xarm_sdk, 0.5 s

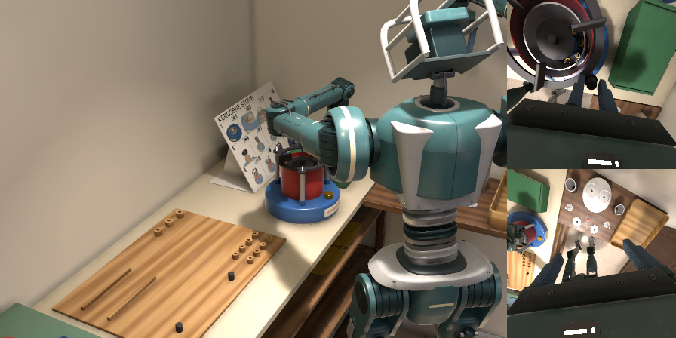R 524 -243 517, 0 0 -100, 0 -100 0, 110. L 566 126 204, 12 16 -98, 81 -58 0, 25. Base. Camera -1281 575 1101, 88 -9 -46, -12 -99 -3
right.set_servo_cartesian([524.0, -242.5, 517.3, -180.0, 0.0, 0.0])
right.set_gripper_position(850)
left.set_servo_cartesian([566.4, 125.9, 204.2, -179.9, -11.5, 54.2])
left.set_gripper_position(190)
base.move(0.0, 0.0, 0.0)

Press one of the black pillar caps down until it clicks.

right.set_servo_cartesian([524.1, -242.5, 517.0, -180.0, 0.0, 0.0])
left.set_servo_cartesian([570.4, 131.4, 222.5, -179.8, -11.5, 54.2])
left.set_gripper_position(186)
base.move(0.2, 0.0, 0.0)
